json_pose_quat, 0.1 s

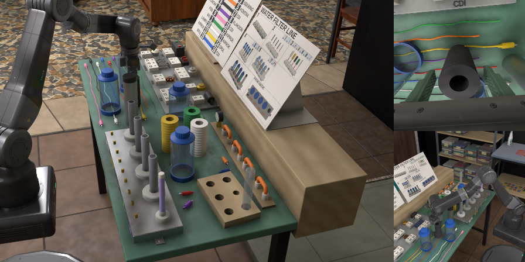R 478 445 103, 0 0 -100, 8 -100 0, 78. Base. Camera 330 -1165 957, 21 80 -56, 97 -23 2
{"arm": {"position": [0.478, 0.445, 0.103], "rotation": [0.000, -0.999, -0.038, -0.001], "gripper": 0.078}, "base": [0.000, 0.000, 0.000]}

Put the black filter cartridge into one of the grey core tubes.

{"arm": {"rotation": [0.001, -0.999, -0.038, -0.002], "gripper": 0.054}}
